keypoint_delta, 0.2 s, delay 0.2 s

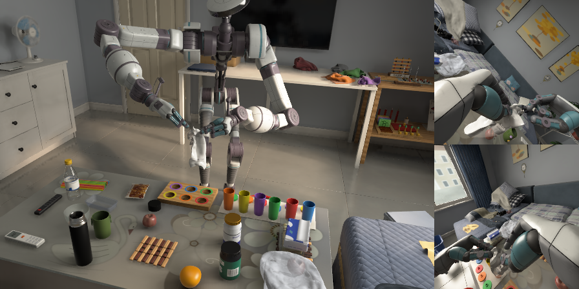R -131 538 1407, 69 71 17, 31 -8 -95, 2, tips 21 42 152, 24 75 153, 8 54 92. L -46 574 1418, -92 17 -36, -36 1 93, 0, tips 22 -49 154, 25 -67 156, 9 -56 79. Camera 967, 1 41 91, 100 -3 0

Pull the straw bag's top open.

R530484495449532513463530510t500496501i499504502m500500501 L500500500t503464483i506536482m500500500
